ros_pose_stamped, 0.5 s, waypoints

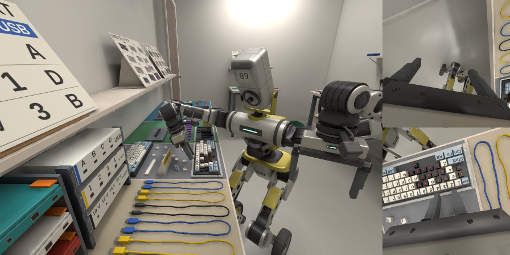R 409 -109 866, -27 30 -91, 75 67 0, 26. L 400 340 954, 0 0 -100, 19 -98 0, 110. Base. Camera 865 384 1239, -64 -68 -35, -72 69 -4
right_pose: {position: {x: 0.4092, y: -0.1092, z: 0.8661}, orientation: {x: -0.400, y: -0.893, z: -0.084, w: 0.189}}
right_gripper: {position: 0.0260}
left_pose: {position: {x: 0.3999, y: 0.3399, z: 0.9538}, orientation: {x: 0.995, y: 0.098, z: -0.001, w: 0.002}}
left_gripper: {position: 0.1100}
base: {forward: 0.0000, left: 0.0000, turn_left: 0.000}

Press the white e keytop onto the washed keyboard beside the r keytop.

right_pose: {position: {x: 0.4403, y: -0.1087, z: 0.8381}, orientation: {x: -0.411, y: -0.884, z: -0.092, w: 0.204}}
left_pose: {position: {x: 0.4002, y: 0.3404, z: 0.9528}, orientation: {x: 0.996, y: 0.094, z: -0.002, w: 0.002}}
base: {forward: 0.0000, left: 0.0000, turn_left: 0.001}
